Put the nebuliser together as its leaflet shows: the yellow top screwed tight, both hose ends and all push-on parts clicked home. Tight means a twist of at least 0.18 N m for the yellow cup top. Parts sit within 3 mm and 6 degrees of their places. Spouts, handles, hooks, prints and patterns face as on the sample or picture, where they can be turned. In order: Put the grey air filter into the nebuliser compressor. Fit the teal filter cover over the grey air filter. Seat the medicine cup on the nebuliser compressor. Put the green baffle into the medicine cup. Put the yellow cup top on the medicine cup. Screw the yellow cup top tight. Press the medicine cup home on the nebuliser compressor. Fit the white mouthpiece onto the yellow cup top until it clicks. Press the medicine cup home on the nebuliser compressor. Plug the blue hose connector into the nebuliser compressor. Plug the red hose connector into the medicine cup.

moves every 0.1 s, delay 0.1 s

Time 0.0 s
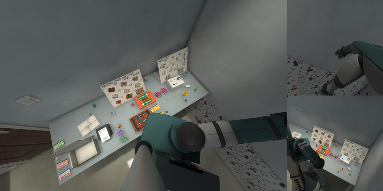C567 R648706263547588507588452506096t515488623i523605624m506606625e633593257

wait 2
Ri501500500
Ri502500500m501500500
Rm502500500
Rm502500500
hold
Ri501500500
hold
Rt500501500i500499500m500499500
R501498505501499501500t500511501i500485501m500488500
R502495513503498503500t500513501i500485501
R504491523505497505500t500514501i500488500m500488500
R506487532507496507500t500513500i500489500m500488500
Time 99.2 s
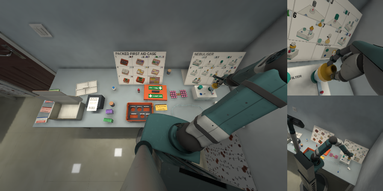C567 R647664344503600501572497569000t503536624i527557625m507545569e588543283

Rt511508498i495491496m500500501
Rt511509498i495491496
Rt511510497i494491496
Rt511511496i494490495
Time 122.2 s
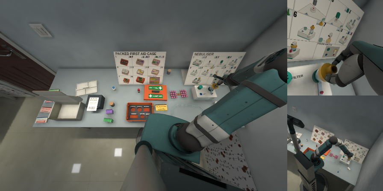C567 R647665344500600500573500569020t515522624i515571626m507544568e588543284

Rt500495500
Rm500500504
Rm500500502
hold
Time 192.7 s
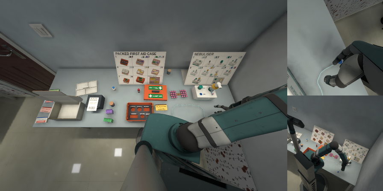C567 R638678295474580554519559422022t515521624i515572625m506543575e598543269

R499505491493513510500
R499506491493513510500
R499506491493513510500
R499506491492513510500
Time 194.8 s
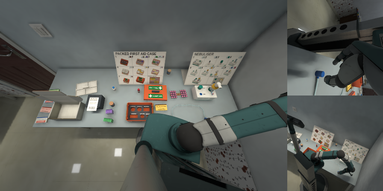C567 R636687278460586532437500422022t515521624i515572625m506543575e622569270

R493503506500498500500
R490508509500496500500
R488515510500496500500
R490519507500497500500
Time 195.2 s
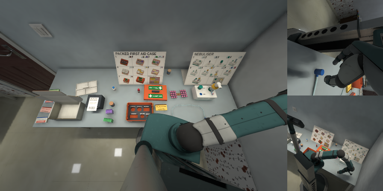C567 R634689280459586531440500420022t515521624i515572625m506543575e621569272

R495520503
R499517501
R500514500500500500500
R500509500
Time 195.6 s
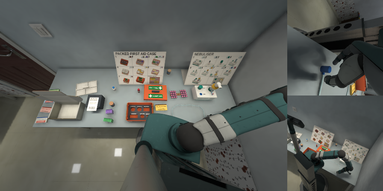C567 R631697282458586529442500419022t515521624i515572625m506543575e623575276

hold
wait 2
R500500500
Rt500504500i500496500
hold
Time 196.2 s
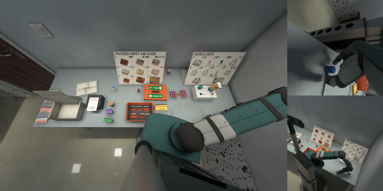C567 R631699282458586529442500419021t515521624i515572625m506543575e624576276

Rt500504500i500496500
Rt500504500i500496500
R501500500i500496500
Rt500503500i500496500
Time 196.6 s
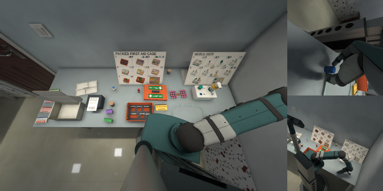C567 R631699282458586529442500419013t515526624i515567625m506543575e624576276

Rt500504500i500496500
Ri500496500
Rt499504500i500496500
Rt499504500i500496500
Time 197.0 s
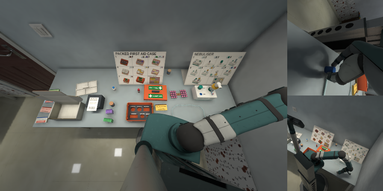C567 R631699282458586529442500419007t516530624i515562625m506543575e624577276

R499501500t500499500i500499500
R499501500497504496500t501503499i501496499m500500499
R498500500494508492500t501508497i501492497m500500497
R498499501492509490500t501510497i501491497
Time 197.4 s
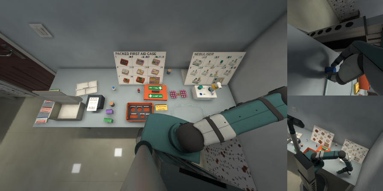C567 R631700282463588528439499421006t515531624i516560625m506543574e623576276

R497499501492510491500m500500497
R498499501492510491500t501510497i501491497m500500497
R499499501492510492500m500500497
R499499502492510493500t502510498m500500497
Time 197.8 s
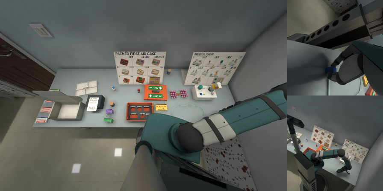C567 R631700282479595521428500431005t515532624i516560625m506544570e620571277

R498500502492510493500
R498500501492510494500m500500497
R499500501493510495500
R500500500496506497500m500500497
